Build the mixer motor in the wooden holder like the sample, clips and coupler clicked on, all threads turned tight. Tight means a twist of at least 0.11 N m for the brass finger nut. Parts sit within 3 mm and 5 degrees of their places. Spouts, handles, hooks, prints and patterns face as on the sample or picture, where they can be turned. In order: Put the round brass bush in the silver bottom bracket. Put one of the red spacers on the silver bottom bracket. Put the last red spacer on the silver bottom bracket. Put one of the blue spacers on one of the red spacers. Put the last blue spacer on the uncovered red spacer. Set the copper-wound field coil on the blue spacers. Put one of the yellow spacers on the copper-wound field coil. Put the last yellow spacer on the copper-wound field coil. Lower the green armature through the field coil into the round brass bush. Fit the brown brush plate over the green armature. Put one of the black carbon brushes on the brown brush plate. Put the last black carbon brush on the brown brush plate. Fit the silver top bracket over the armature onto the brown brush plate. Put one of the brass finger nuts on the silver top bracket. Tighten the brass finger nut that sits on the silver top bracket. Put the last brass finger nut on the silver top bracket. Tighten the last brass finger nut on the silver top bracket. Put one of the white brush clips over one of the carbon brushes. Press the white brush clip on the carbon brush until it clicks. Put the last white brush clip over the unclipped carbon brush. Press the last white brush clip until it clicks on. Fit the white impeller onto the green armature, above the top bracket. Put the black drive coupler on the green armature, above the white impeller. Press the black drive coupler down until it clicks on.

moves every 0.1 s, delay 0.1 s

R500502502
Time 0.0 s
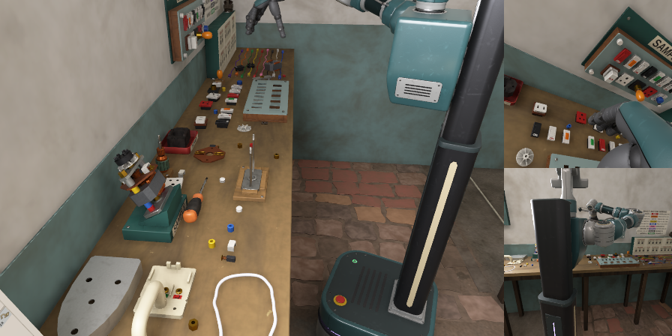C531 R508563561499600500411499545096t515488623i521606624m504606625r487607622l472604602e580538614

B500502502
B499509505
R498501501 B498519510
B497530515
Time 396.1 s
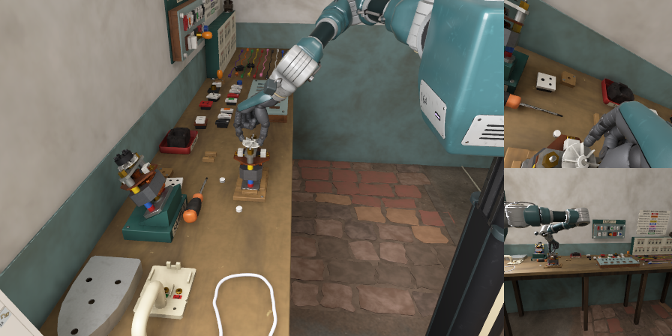C531 R497611471497600495411500546023t515521624i515573625m507544573r490540566l478539558e567537525

R500486513500504500500t500501500
R499490531500509500500
R498497546500513500500t500495500i500506500
R497502552501515500500t500492500i500508500
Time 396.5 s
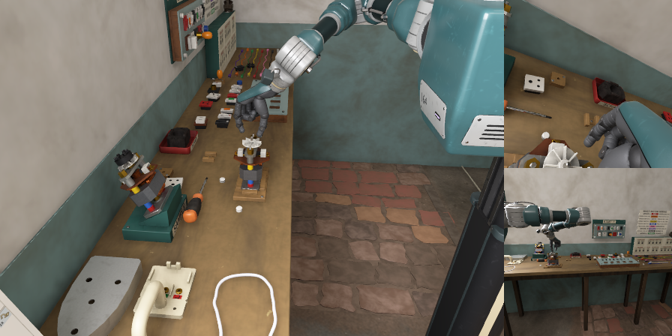C531 R497606477497600495415500552023t516521624i515573626m507544574r490540566l478540559e573536527

R497505553501516499500
R497506552501516499500
R498506552501515500500
R498506552501515500500
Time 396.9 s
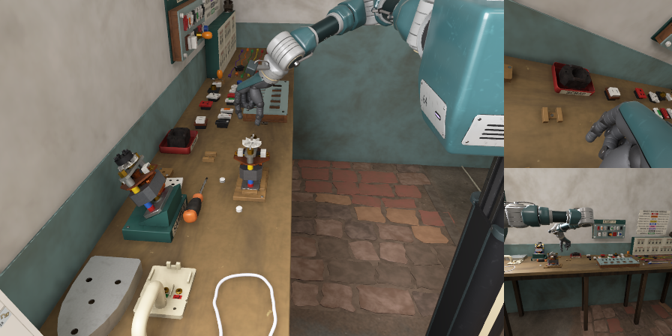C531 R495608501497600496429501570034t515513624i515580626m507544574r490540566l478540559e582538528

R498505552501515500500
R497505552501515500500
R497506552501515500500
R497506552501516499500
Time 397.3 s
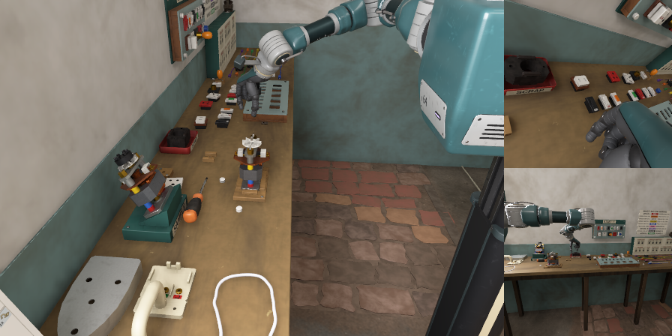C531 R494611524497600497446501584034t515513624i515580626m507544574r490540566l478540559e585539528

R497505552501516499500
R497505552501515500500
R498505552501515500500
R498505552501515500500
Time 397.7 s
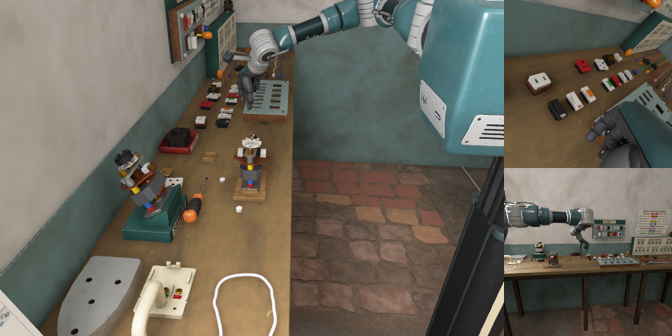C531 R493614547498600498467501594034t515513624i515580626m507544574r490540566l478540559e581539528

R498505549501515499500
R497504545501513499500
R498503535501510500500
R500501523501507500500
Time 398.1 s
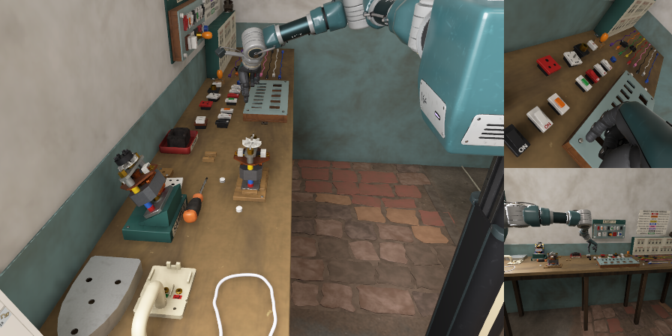C531 R492617569499600499488501599034t515513624i515580626m507544574r490540566l478540559e572540527

R501500512501504500500e485491497
R500499504
hold
hold
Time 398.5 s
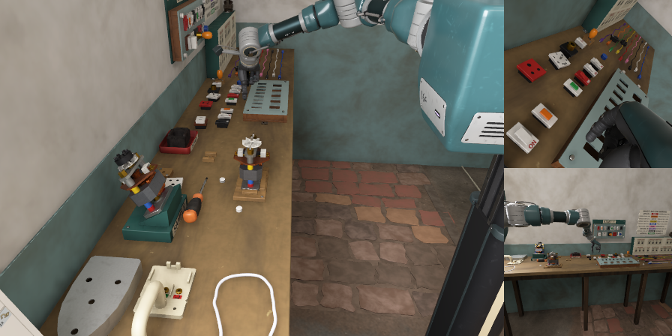C531 R491617577499600499495500600034t515513624i515580626m507544574r490540566l478540559e567538525

hold
hold
B500497500
B500494500
B500491500
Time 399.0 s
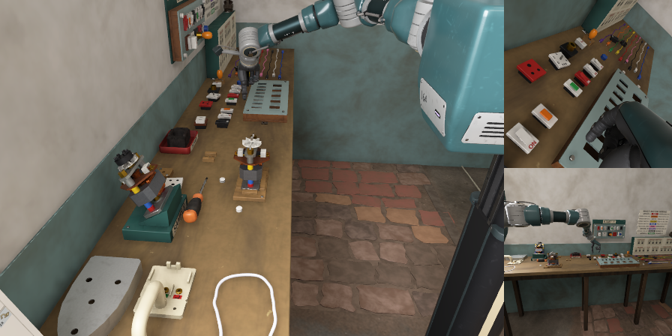C531 R491617577499600500495500600034t515513624i515580626m507544574r490540566l478540559e567538526

B500488500
B500485500
B500483500
B500480500
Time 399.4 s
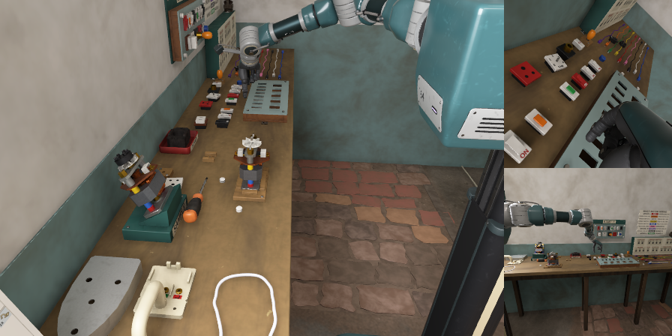C531 R492617582499600500495500600034t515513624i515580626m507544574r490540566l478540559e567538531

B500477500
B500474500
B500472500
B500470500
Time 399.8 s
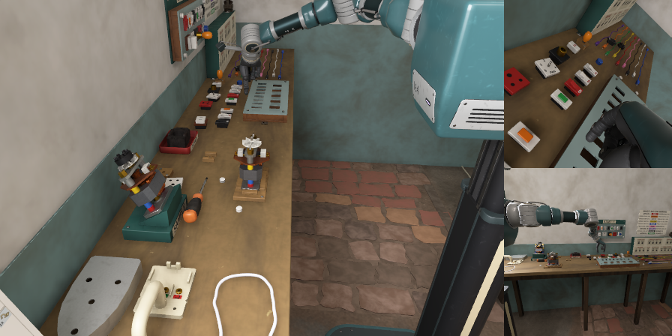C531 R493617591499600500495500600034t515513624i515580626m507544574r490540566l478540559e568538540

B501468500
B501465500
B500463500
B500461500
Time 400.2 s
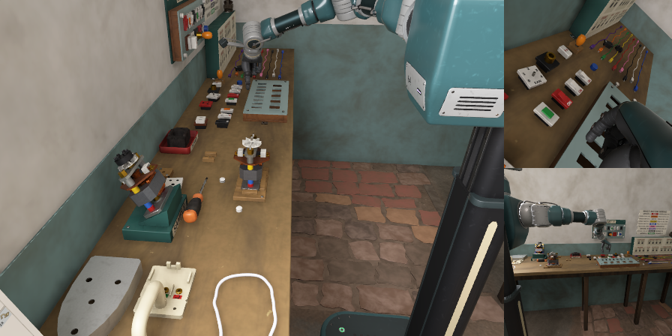C531 R494617605499600500495500600034t515513624i515580626m507544574r490540566l478540559e569538554

B500460499
B500458499
B500456500
B500454500
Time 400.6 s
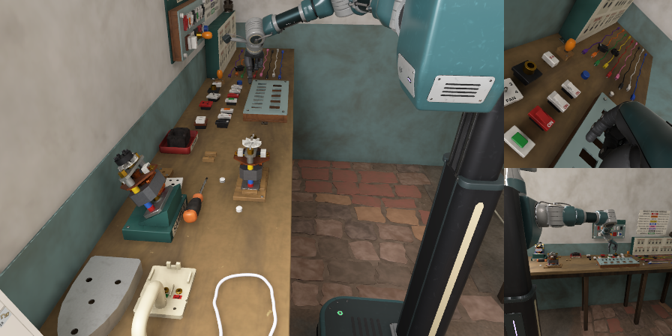C531 R496617623499600500495500600034t515513624i515580626m507544574r490540566l478540559e572538571

B500453500
B500453500
B501452500
B501451500
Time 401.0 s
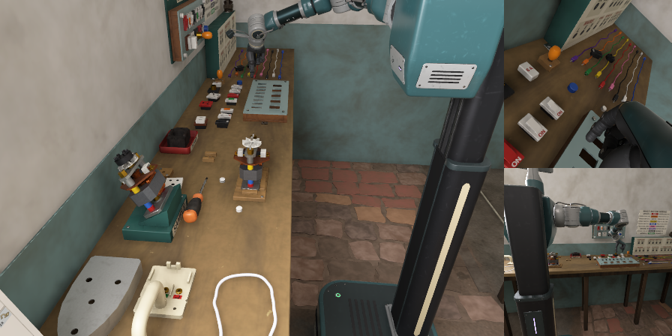C531 R498617643499600500495500600034t515513624i515580626m507544574r490540566l478540559e573538591

B500450500
B500450500
B500450500
R501499498 B500449499
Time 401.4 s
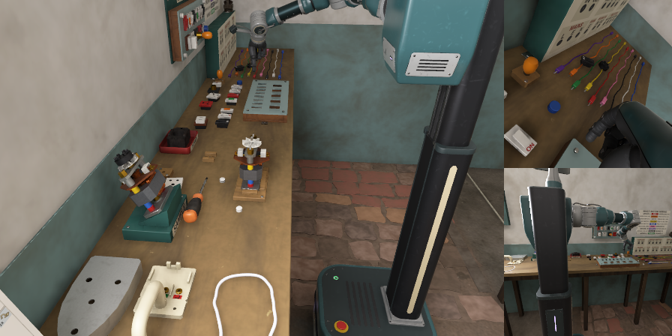C531 R500617664499600500495500600034t515513624i515580626m507544574r490540566l478540559e575538613

B500446500
B500448500
B500450499
B500452500
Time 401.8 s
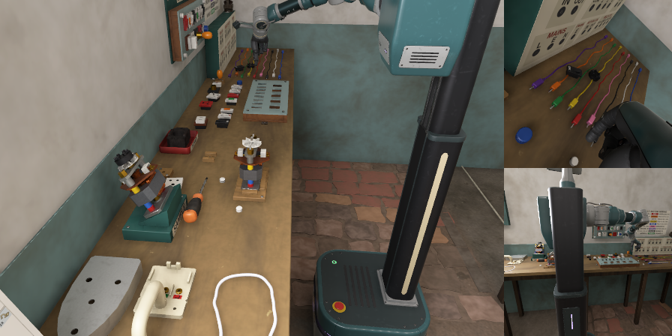C531 R503617686499600500495500600034t515513624i515580626m507544574r490540566l478540559e576539634

B501454500
B501456501
B500456500
B500457500
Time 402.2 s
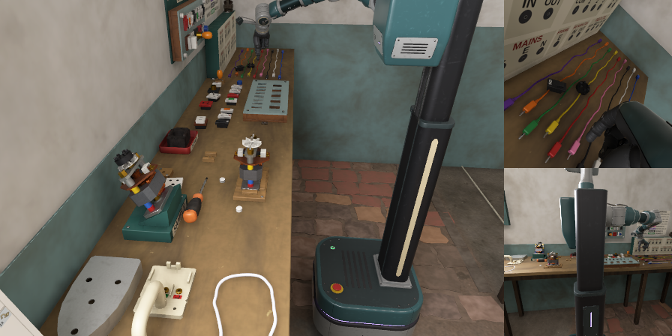C531 R504616706499600500495500600034t515513624i515580626m507544574r490540566l478540559e579539655

B500457499
B500459500
B500461500
B500463500
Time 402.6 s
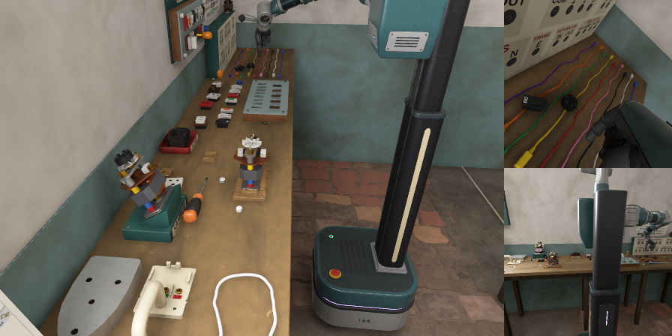C531 R506617725499600500495500600034t515513624i515580626m507544574r490540566l478540559e581539673

B500461499
B500465500
B500470500
B500473500
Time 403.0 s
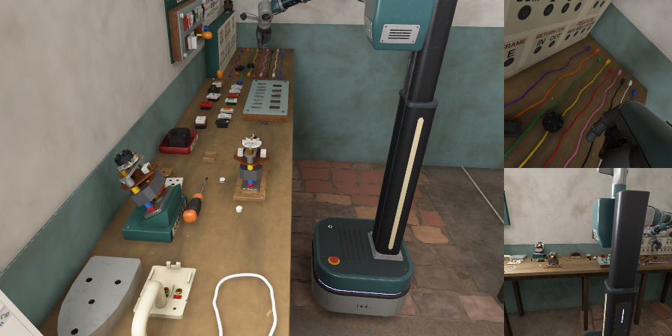C531 R508618742499600499495501600034t515513624i515580626m507544574r490540566l478540559e583538689

B500475500
B500478500
B500480500
B501483500
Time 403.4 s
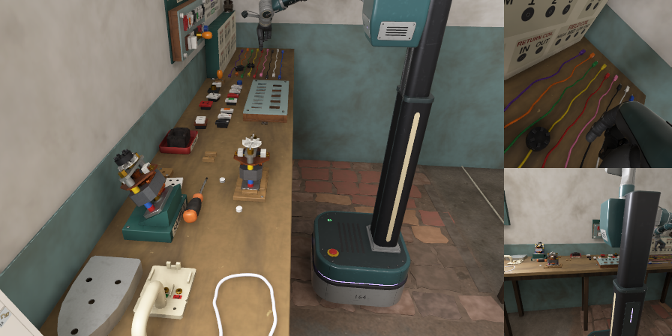C531 R509617752499600500495500600034t515513624i515580626m507544574r490540566l478540559e584538701

B501485500
B500488500
B500491500
B500494500
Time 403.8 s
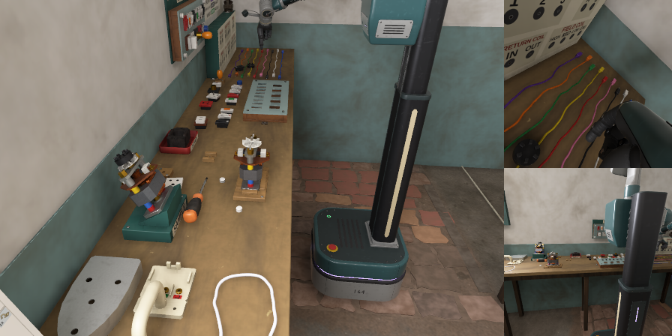C531 R509617759499600500495500600034t515513624i515580626m507544574r490540566l478540559e585538707

B500497500
hold
hold
R496503498
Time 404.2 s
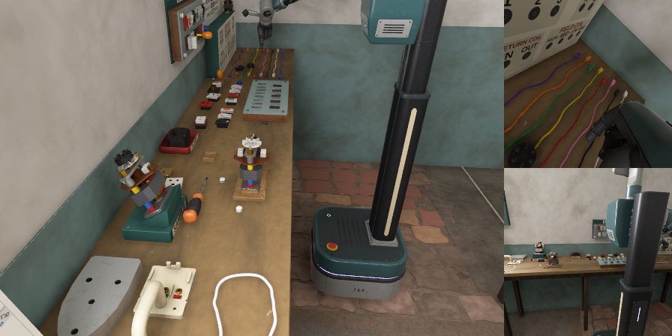C531 R510617760499600500495500600034t515513624i515580626m507544574r490540566l478540559e585538709

R491507498
R488510498
R486510497
R486510497
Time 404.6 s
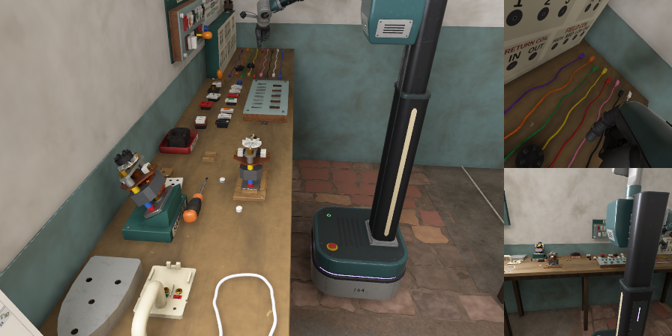C531 R506620760499600500495500600034t515513624i515580626m507544574r490540566l478540559e580539707

R486510497
R488512497
R488513497501500500500
R490514498
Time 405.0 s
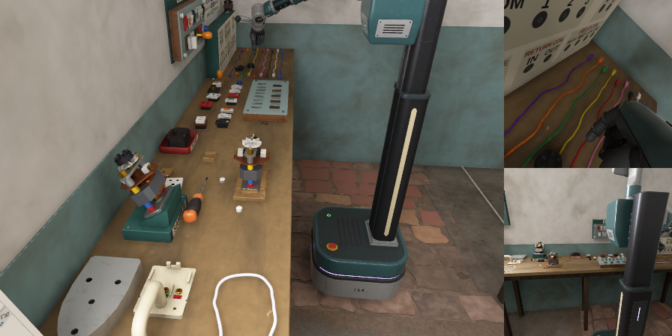C531 R500624759499600500495500600034t515513624i515580626m507544574r490540566l478540559e572543704

R493515498
R497514498
R500512498
R502507499
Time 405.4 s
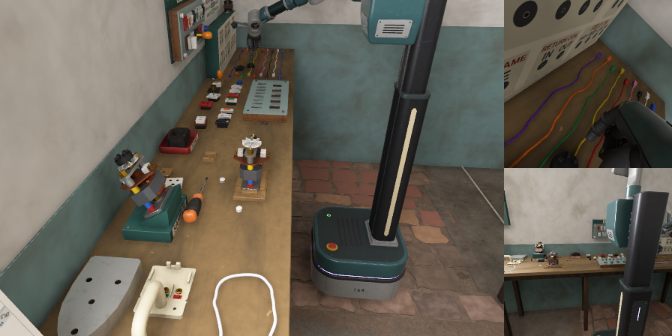C531 R496631759499600500495500600034t515513624i515580626m507544574r490540566l478540559e566547700

hold
hold
hold
R501506498
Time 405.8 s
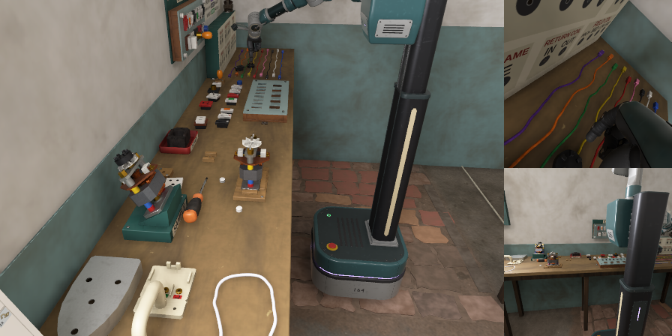C531 R496633759499600500495500600034t515513624i515580626m507544574r490540566l478540559e566548700

R501513499
R501516499
R501516498t500503500i500497500
R502514498t500505500
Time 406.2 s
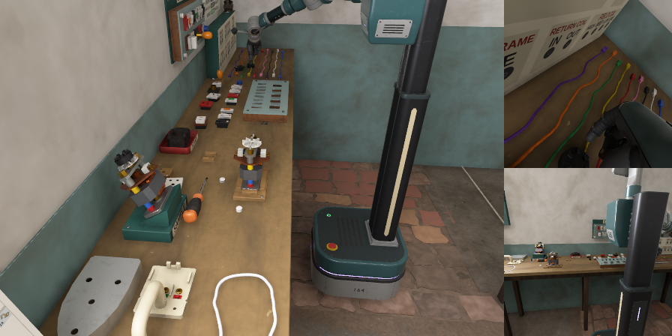C531 R496638760499600500495500600034t515513624i515580626m507544574r490540566l478540559e564551698

R502511498t500510499i501492499m500500498r500500498l501500498
Rt500502500i500498500m499500500r499500500l501499500
R502502498t500498500i500501500r500500501
Rt499496500m500500501r500500501
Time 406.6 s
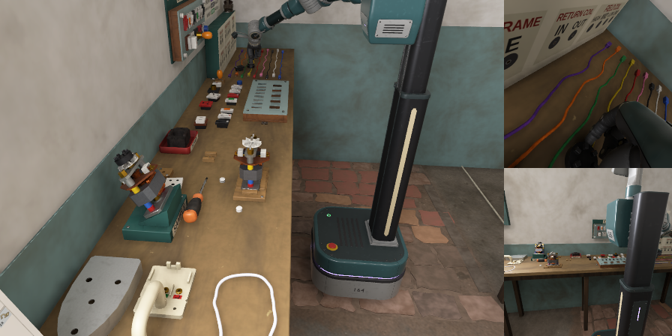C531 R496642760499600500495500600025t516519624i515575625m506544574r490540565l479539559e562555696

Rt500504500i500495500
Rt500505500i500495500
Ri500495500
Rt500501500i500499500
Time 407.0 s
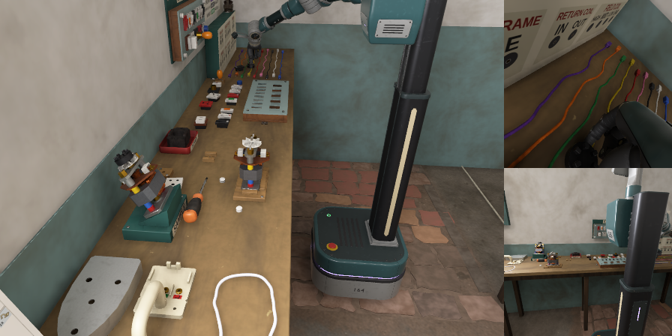C531 R496642760499600500495500600024t515520624i515573626m506544574r490540566l479539559e562555696

Rt500505499i500493499m500500499r500500499
Rt500511498i501488497m500500497r500500497l500500498
Rt501514497i502486497l501500497
Rm500500497r500500497
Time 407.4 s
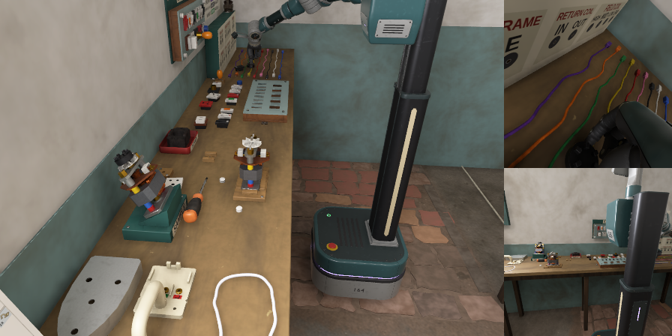C531 R496642759499600500495500600021t515521624i515570625m506544572r490540564l479539558e562555696

Rt501514497i501487497m500500497r500500497l501501497
Rm500500497r500500497
Rm500500497r500500497l500500498
Rm500500497r500500497l500500498
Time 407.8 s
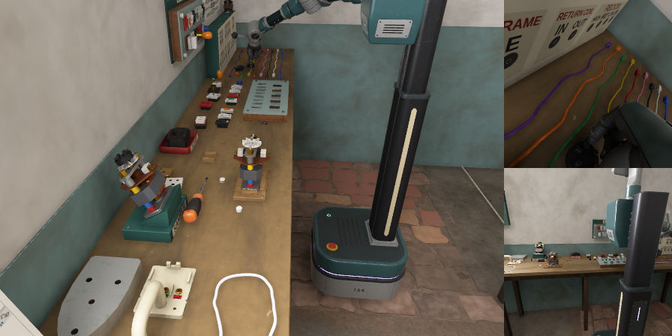C531 R496642759499600500495500600020t515522624i515570625m506544569r490540561l479540555e562555696

hold
R501494498m500500497r500501498l500501498
R501486498
R502478490500498500500
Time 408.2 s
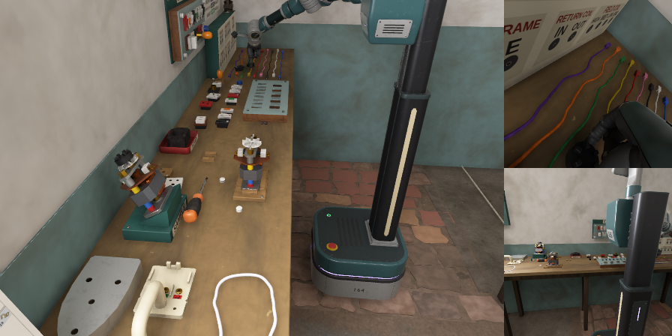C531 R496641759499600500495500600020t515522624i515570625m506544565r490540558l479540552e562554697

R503473474500495500500m500501498r499501499l500501499
R503474459500492500500
R503481449500490500500
R503488444500489500500r500501499l500501499
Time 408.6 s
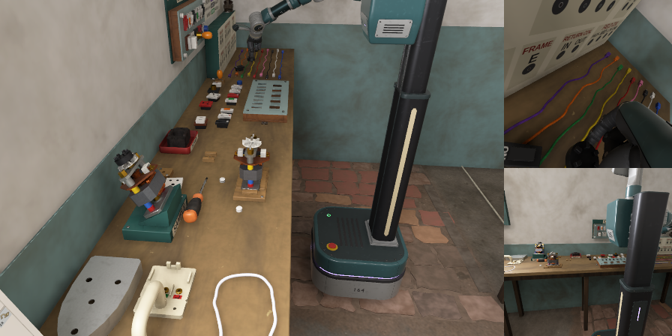C531 R496630747499600501487499599020t515522624i515570625m506545563r490541557l478541551e571544703

R503491443500489500500e512487506
R503492443499489499500e509490504
R502492443499489499500e505494502
R503492444499489500500
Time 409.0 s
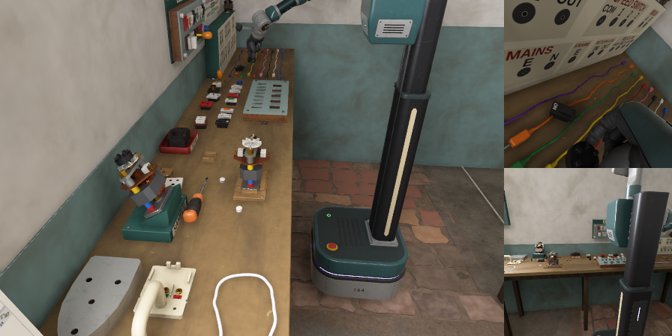C531 R497626723499600500471499596020t515522624i515570625m506545563r490542556l478542551e578539706

R503491444500489500500
R503491444500489500500
R502491443499489500500
R502491444499489500500
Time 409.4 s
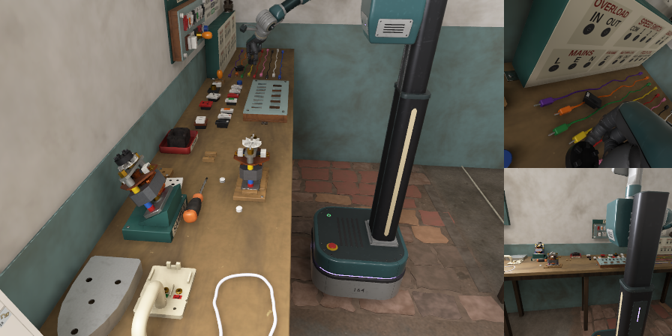C531 R498622699499600500455499589020t515522624i515570625m506545563r490542556l478542551e578538707

R502491444500489499500
R503491444500489500500
R503492444500489500500
R503492444500489500500
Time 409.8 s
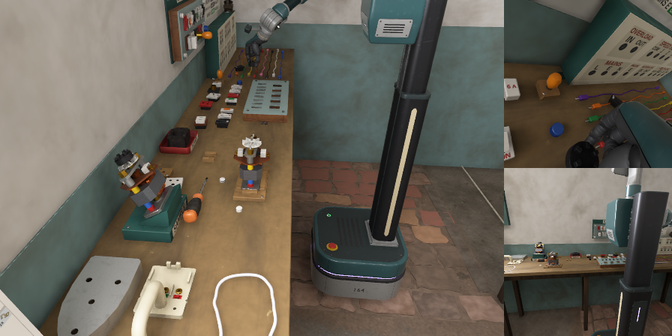C531 R498618675499600500441499581020t515522624i515570625m506545563r490542556l478542551e572537704

R502491444499489500500
R502491444499489499500
R503491444500489499500
R503492444500489500500
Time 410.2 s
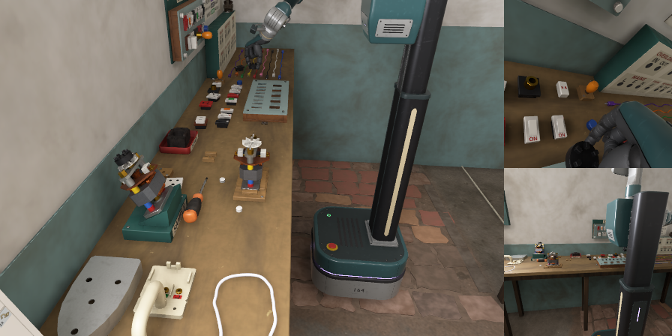C531 R499614651499600500429500570020t515522624i515570625m506545563r490542556l478542551e562537699

R503491444500489500500
R503491444500489500500
R503491444500489500500t499513497r500501500
R503491444500489500500e468481463
